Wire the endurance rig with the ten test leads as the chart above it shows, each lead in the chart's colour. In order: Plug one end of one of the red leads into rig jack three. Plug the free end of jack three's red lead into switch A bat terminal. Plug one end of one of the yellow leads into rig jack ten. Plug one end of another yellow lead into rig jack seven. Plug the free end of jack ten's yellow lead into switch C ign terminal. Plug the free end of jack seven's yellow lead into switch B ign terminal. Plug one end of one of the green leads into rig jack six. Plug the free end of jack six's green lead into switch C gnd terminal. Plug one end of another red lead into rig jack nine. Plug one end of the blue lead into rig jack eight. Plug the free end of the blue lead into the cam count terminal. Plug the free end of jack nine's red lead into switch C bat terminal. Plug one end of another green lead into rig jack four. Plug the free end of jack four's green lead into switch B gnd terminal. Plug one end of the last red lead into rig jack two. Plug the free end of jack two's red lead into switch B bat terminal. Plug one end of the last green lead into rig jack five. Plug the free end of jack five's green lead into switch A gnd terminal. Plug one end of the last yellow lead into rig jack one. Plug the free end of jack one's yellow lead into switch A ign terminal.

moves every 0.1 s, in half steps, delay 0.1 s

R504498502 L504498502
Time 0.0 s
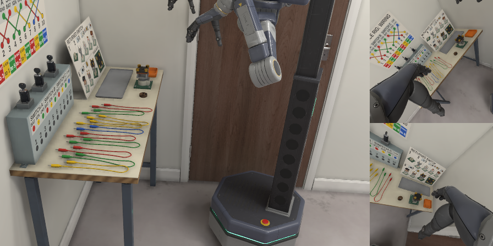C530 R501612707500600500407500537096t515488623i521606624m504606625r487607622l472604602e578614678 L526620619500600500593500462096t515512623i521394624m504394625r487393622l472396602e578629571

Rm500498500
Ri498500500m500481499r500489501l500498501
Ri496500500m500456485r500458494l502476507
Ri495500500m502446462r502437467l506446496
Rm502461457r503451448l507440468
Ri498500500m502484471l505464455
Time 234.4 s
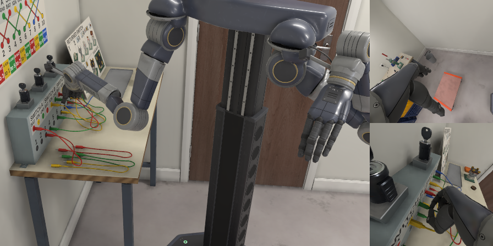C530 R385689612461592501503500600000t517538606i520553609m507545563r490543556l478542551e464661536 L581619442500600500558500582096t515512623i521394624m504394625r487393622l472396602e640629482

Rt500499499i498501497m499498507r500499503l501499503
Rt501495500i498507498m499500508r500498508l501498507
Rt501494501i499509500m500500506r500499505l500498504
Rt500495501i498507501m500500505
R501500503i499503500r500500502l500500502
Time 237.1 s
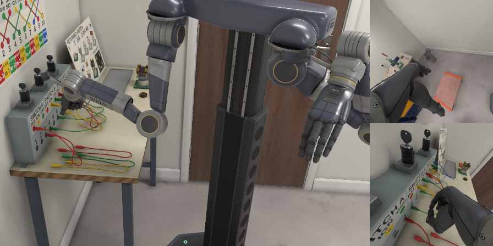C530 R392687577462593503506499600000t518539607i520552608m506544574r490540566l479539559e484662529 L581619442500600500558500582096t515512623i521394624m504394625r487393622l472396602e640629482

R499558431498502499500t500501499i500498499
R500582462499502497500t501502498i501497498m500500498r500501498l500500499
R501596489499502497500m500500497r500500497l500500497
R499590502t500502499m500500497r500500497
R501574503498502499500i500497499m500500497r500500497l500500498
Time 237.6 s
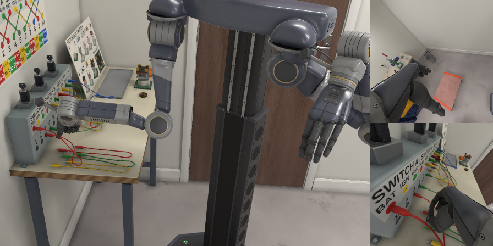C530 R393706564463593503508499600000t518540606i520551608m506544572r490540564l479539557e488664532 L582619442500600500558500582096t515512623i521394624m504394625r487393622l472396602e640629482

R501550503499502497500t501506497i501494497r500501498l500501498
R501530503499502497500t501510495i502490494m500500497r500501498
R500512500t502511494i502490493m500500497r500500497l501501498
Ri502490493m500500497r500500497l501501498
Rm500500497l500501498
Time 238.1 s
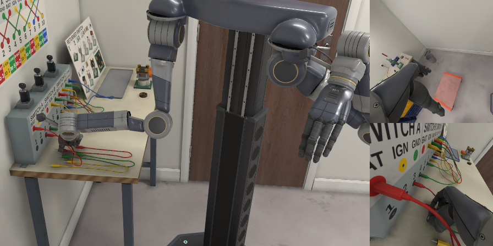C530 R393716564465593503509500600000t517540606i519550607m506544567r490541560l479541554e487664533 L581619442500600500558500582096t515512623i521394624m504394625r487393622l472396602e640629482

Rm500500497r500501498l500500498
Rr500501498l500500498
Rm500501498
R499500502r500501499l500501499
R498500504r499501499
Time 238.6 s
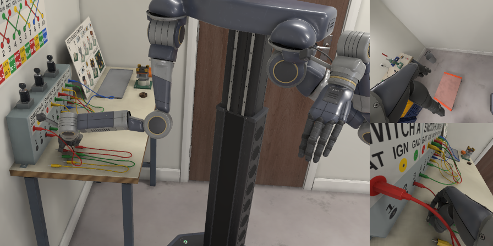C530 R393716564465593503509500600000t517540606i519550607m506545563r490542557l478541551e487664533 L582619442500600500558500582096t515512623i521394624m504394625r487393622l472396602e640629482

Rr499501499
hold
hold
R505508502500498500500t502509494i502492494m500500501
R511514505500494500500t501501499i500501498m500498503r500499502l501498503e517506512
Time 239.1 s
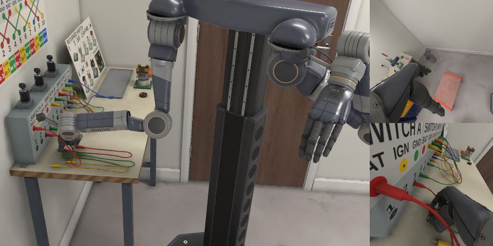C530 R393717564465593503509500600000t517540606i519550607m506545563r490543556l478542551e487664533 L581619442500600500558500582096t515512623i521394624m504394625r487393622l472396602e640629482

R508514517500494500500t501493501i499511500m500500506r500498507l501498506e515506516
R502512525500494500500t500489501i498514501m500499506r500498509l501498507e508506517
R499514522500494500500
R499518513500494500500m500500502l500499503
R499518506i500502500m500500505r500500501
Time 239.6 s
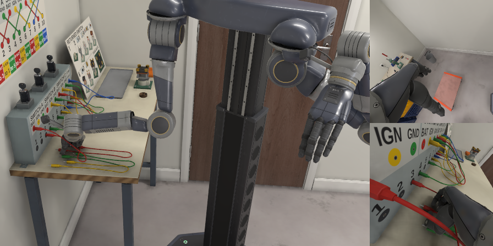C530 R393720569464593501503500600008t518531606i518564608m506543570r490540565l479539559e489666537 L582619442500600500558500582096t515512623i521394624m504394625r487393622l472396602e640629482

R499522502
Rt498498500i500501500
R499518497501500498500
Rt497496501
Rt496496502
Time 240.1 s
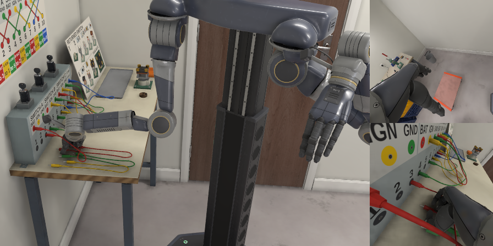C530 R394721569464593500503501600007t520532605i518565608m506543574r490540566l478539559e489666538 L582620442500600500558500582096t515512623i521394624m504394625r487393622l472396602e640629482

Rt496495502
R498516495t495495502r501500501
Rt495494502i500499500
hold
Rt495494502
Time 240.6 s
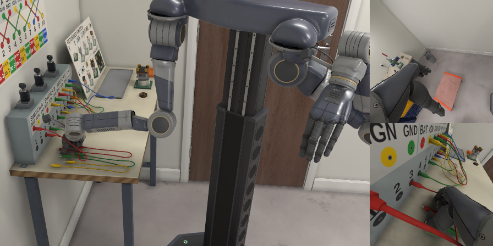C530 R393721570464593500503501600008t519531606i518565608m506543574r491540566l479539560e489666538 L582619443500600500558500582096t515512623i521394624m504394625r487393622l472396602e640629482

Ri499500500
hold
Rr499500500
Rt495494501
hold
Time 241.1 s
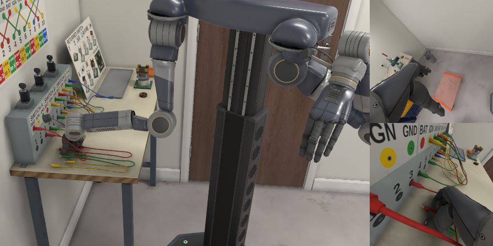C530 R394721569464593500502501600012t515527607i517565608m506543574r490540566l479539560e489666538 L582620442500600500558500582096t515512623i521394624m504394625r487393622l472396602e640629482

Rt500501500i500497500
R499510497t503505499i501495500
R500504500i501495500
R499502502t502505499i500495500
Ri500495500
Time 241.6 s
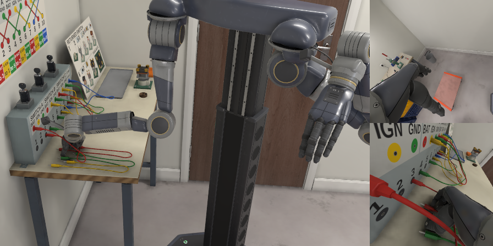C530 R394721568465594501502499600006t517530606i518559608m506543574r490540566l478539560e489666537 L581619442500600500558500582096t515512623i521394624m504394625r487393622l472396602e640629482

Rt501503500i501495500
Rt501503500i501495500
Rt500504500
Rt500502499i500497498m500500499r500500499
Rt500504498i500494497m500500498r500501498l501501498
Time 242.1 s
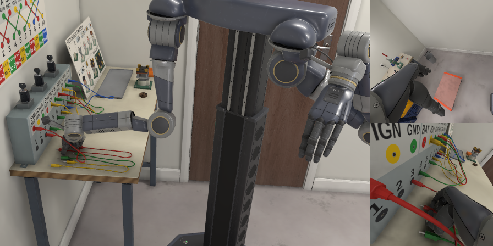C530 R394721569464593501502500600001t517533607i519555609m506543574r490540566l478539560e489666538 L582619442500600500558500582096t515512623i521394624m504394625r487393622l472396602e640629482

Rt500506497i501493496m500500497r500500497
Ri502492496m500500497r500500497l501500497
Rt501507497m500500497r500500497l501500498
Rm500500497r500500497l501500498
Rm500500497r500500497l500500498
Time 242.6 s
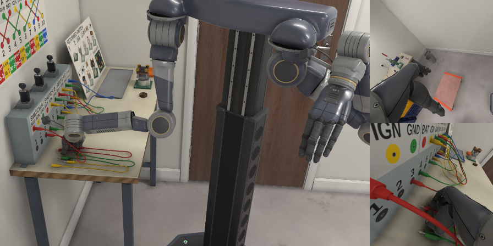C530 R394721568464593501502500600000t517534607i520555609m507543570r490540562l479540556e489666538 L582619442500600500558500582096t515512623i521394624m504394625r487393622l472396602e640629482

hold
Ri500492495m500500497r500501497l500500498
hold
Rm500500497r500501497l500501498
hold
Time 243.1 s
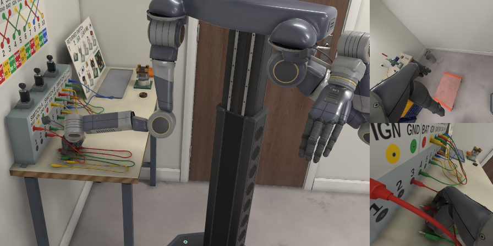C530 R393721569464593501502500600000t518534607i519555609m507544565r490541558l478540553e489666538 L582619442500600500558500582096t515512623i521394624m504394625r487393622l472396602e640629482

hold
Rm500501498r500501499l500501499
hold
R499498502t501509495i502490494m500501499r500502499
R499484502500500504500t501512494i503488493
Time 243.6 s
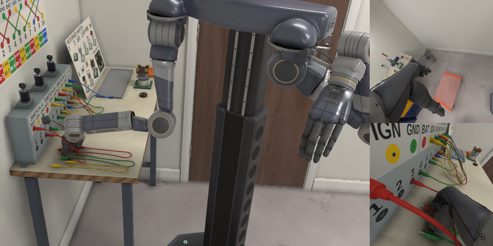C530 R393721568464593501502500600001t518534607i519555609m507545563r490542556l478541551e489666538 L582619442500600500558500582096t515512623i521394624m504394625r487393622l472396602e640629482

R499468502500500509500t501510495i502489494
R498458499499502511500t501507497i502492496
R492460494500502513500t500506497i501493496
R475476493500500515500
R463490494500500515500
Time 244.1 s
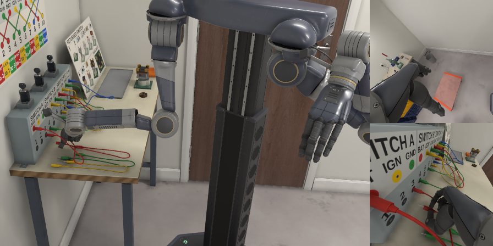C530 R390712567454589501503500600001t517534607i519555609m507545563r490543556l478541551e492667539 L582619442500600500558500582096t515512623i521394624m504394625r487393622l472396602e640629482

R470498499500500513500
R484502501501500512500
R494502504
hold
hold
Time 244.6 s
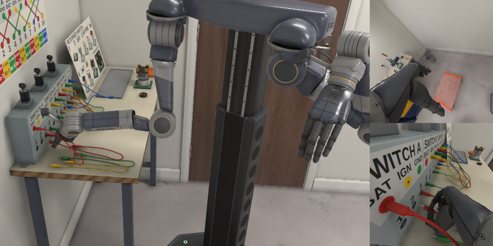C530 R386712567447585502503500600001t517534607i519555609m507545563r490543556l478541551e490667539 L582619442500600500558500582096t515512623i521394624m504394625r487393622l472396602e640629482

hold
hold
hold
hold
hold
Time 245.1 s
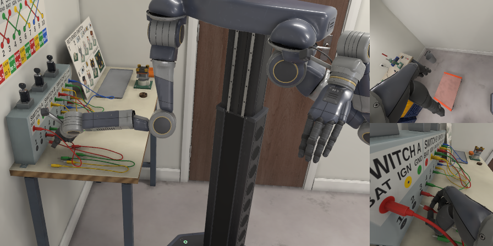C530 R386712567447585502503500600001t517534607i519555609m507545563r490543556l478541551e490667539 L581619442500600500558500582096t515512623i521394624m504394625r487393622l472396602e640629482

hold
hold
hold
hold
R495496496499500488500
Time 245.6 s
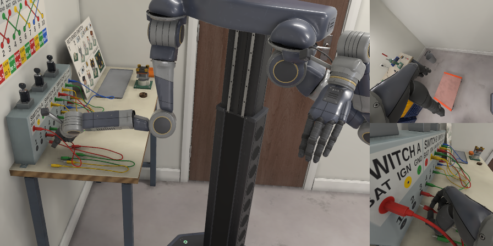C530 R386712567447585502503500600001t517534607i519555609m507545563r490543556l478541551e490667539 L582619442500600500558500582096t515512623i521394624m504394625r487393622l472396602e640629482

R488494492498500479500
R483494494500500487500
R487498500500500496500
R489500504
R490498502
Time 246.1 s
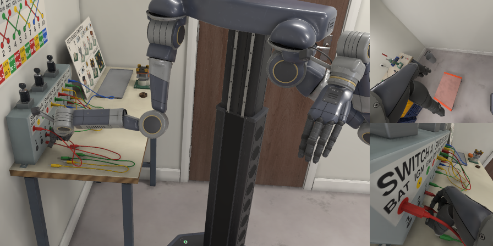C530 R382711566456590501503500600001t517534607i519555610m507545563r490543556l478541551e483663531 L581619442500600500558500582096t515512623i521394624m504394625r487393622l472396602e640629482

R492496503
R493494501
R493494501t502507497i502491495
R495496502t502509496i502490494
Rt502510495i501489493
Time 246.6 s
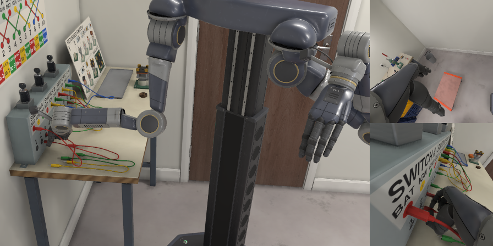C530 R381710566456590502503500600001t517534607i521555610m507545563r490543556l478541551e481663531 L582620442500600500558500582096t515512623i521394624m504394625r487393622l472396602e640629482

R496498500t502511494i500488492
Rt503512494i499487491
Rt503513493i498487491
hold
Rt503510494i502490493
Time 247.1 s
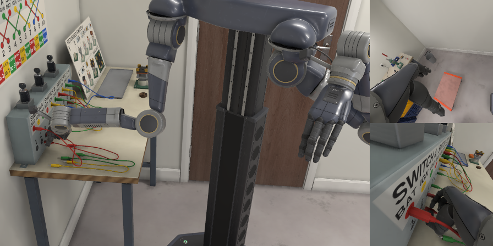C530 R381710566456590502503500600001t517533608i519555610m507545563r490543556l478541551e481662530 L581620442500600500558500582096t515512623i521394624m504394625r487393622l472396602e640629482

Rt502509495i501491494
Rt502510495i500490494
hold
Rt502507496i501493496
Rt501508496i500492496
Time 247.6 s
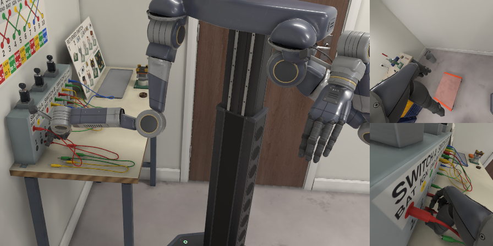C530 R381710566456590501503500600002t518533608i520554609m507545563r490543556l478541551e481662530 L582620442500600500558500582096t515512623i521394624m504394625r487393622l472396602e640629482

Rt501509495i500491495
Rt501508496i501493496
hold
hold
hold
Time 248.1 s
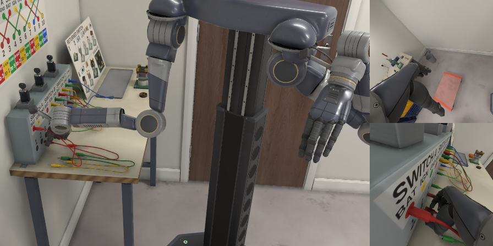C530 R381710566456590501503500600002t518533608i518555610m507545563r490543556l478541551e481662530 L582619442500600500558500582096t515512623i521394624m504394625r487393622l472396602e640629482

hold
hold
R500496500
R498494499t501508495
R494496499
R490498502t501509495i502492495
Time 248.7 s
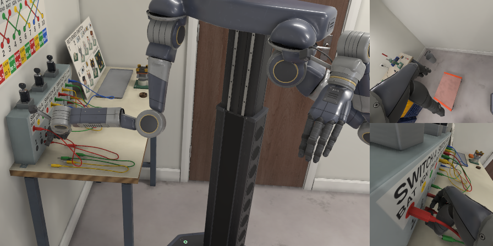C530 R381709565456590502503500600001t518533607i518555610m507545563r490543556l478541551e480662530 L582619442500600500558500582096t515512623i521394624m504394625r487393622l472396602e640629482

R488500501t501510495i502490494
R487500500t502511495i503488493
Rt502512494i503487492
Rt503513493i503486491
Rt503514492i504485490
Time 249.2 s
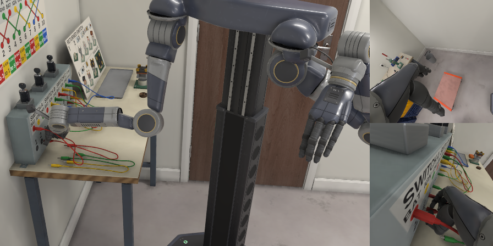C530 R379709566456590502504500600001t517534607i518555610m507545563r490543556l478541551e479662529 L582620442500600500558500582096t515512623i521394624m504394625r487393622l472396602e640629482

hold
Ri503485490
R494502499500500504500
R493502501501500507500
R489502499500498509500
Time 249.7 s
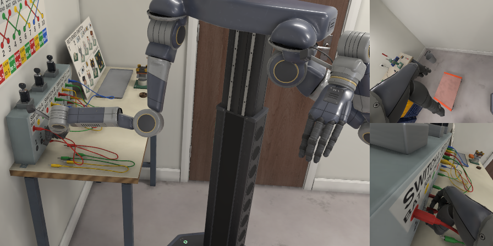C530 R379709566454589502504500600001t517534607i519555610m507545563r490543556l478541551e480662530 L582620442500600500558500582096t515512623i521394624m504394625r487393622l472396602e640629482

R487502500500498509500
R487500500498498508500
R487498500499500506500
hold
hold
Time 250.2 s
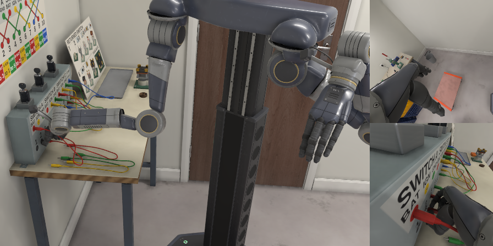C530 R377709566449586502504500600001t517534607i519555610m507545563r490543556l478541551e480663531 L582620442500600500558500582096t515512623i521394624m504394625r487393622l472396602e640629482

hold
R494498499
R499500502500500500500
hold
hold
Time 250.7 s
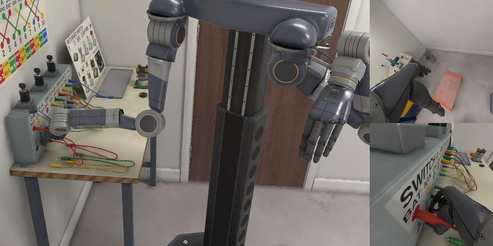C530 R377709566449586502504500600001t517534607i519555610m507545563r490543556l478541551e480663531 L581619442500600500558500582096t515512623i521394624m504394625r487393622l472396602e640629482

hold
R501500503
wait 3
Rt503513493
R499500502t502507497i501493496
R496498500t500499500i500501500
R496498500499498502500t500498500i500502500
Rt500497500i500503500
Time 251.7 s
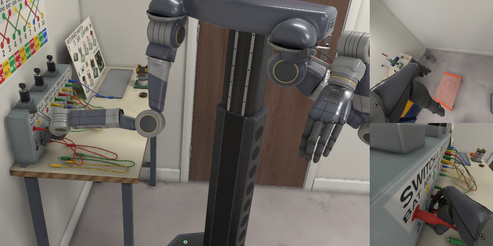C530 R377709566449586502504500600002t517533607i519556610m507545563r490543556l478541551e480663531 L582619442500600500558500582096t515512623i521394624m504394625r487393622l472396602e640629482

Rt500496500i500504500
Rt500496500i499507499m500499504r500499502l501499502
Rt501500500m500499506r500498506l500499503
Ri499503499m500500506r500499505l500499503
R504500502499500497500t500502500i499500499m500500506r500499502l501499505
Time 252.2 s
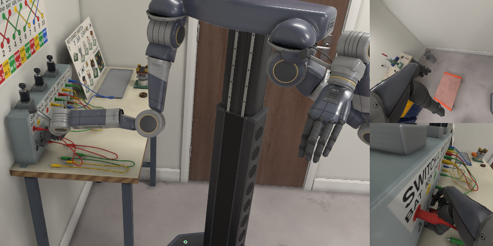C530 R376709565448586502503500600009t518530607i519563609m507544567r490541560l478540554e480663531 L581619442500600500558500582096t515512623i521394624m504394625r487393622l472396602e640629482

R508502502500500496500m500500505r500500502l501499504
R513504500501500494500l501499504
R517504501499500493500m500500502r500500502l500500502
R520504500499500493500r500500502
R522504501499500493500r500500502l500500501
